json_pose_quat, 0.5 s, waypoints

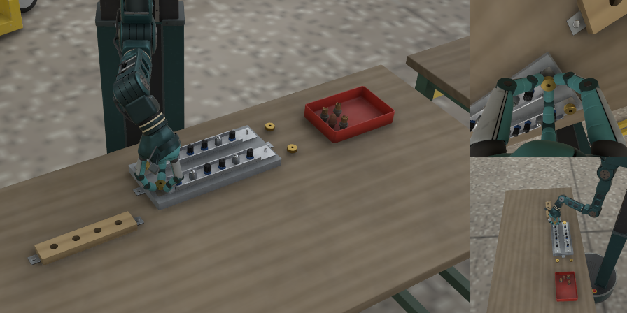R 409 46 44, -1 0 -100, -61 -80 1, 19, tips 0 -18 152, 16 9 152, -15 9 152. Base. Camera 1784 60 1229, -77 9 -63, 8 100 4
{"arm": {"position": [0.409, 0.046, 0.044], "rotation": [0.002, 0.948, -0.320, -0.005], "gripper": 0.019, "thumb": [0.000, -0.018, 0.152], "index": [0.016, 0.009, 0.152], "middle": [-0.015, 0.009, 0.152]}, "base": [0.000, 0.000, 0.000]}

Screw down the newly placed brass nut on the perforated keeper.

{"arm": {"position": [0.409, 0.047, 0.044], "rotation": [0.002, 0.861, -0.509, -0.002], "gripper": 0.020, "thumb": [0.000, -0.019, 0.152], "index": [0.017, 0.009, 0.152], "middle": [-0.016, 0.009, 0.152]}}
